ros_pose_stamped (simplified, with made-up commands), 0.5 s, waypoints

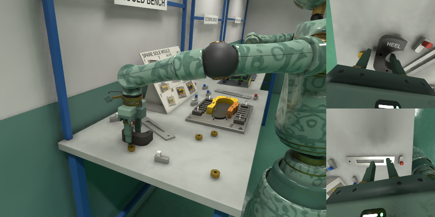R 349 -381 112, 0 0 -100, -100 0 0, 31. L 604 433 29, 0 0 -100, 7 -100 0, 54. Base. Camera 198 1003 409, 42 -83 -37, -89 -46 3
right_pose: {position: {x: 0.3488, y: -0.3809, z: 0.1122}, orientation: {x: 0.709, y: -0.705, z: 0.001, w: 0.000}}
right_gripper: {position: 0.0309}
left_pose: {position: {x: 0.6036, y: 0.4325, z: 0.0294}, orientation: {x: -0.999, y: -0.033, z: 0.002, w: 0.001}}
left_gripper: {position: 0.0541}
base: {forward: 0.0000, left: 0.0000, turn_left: 0.000}

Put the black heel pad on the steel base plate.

right_pose: {position: {x: 0.3487, y: -0.3811, z: 0.1121}, orientation: {x: 0.709, y: -0.705, z: 0.001, w: 0.000}}
left_pose: {position: {x: 0.6030, y: 0.4325, z: 0.0293}, orientation: {x: -1.000, y: -0.029, z: 0.000, w: -0.002}}
left_gripper: {position: 0.0000}
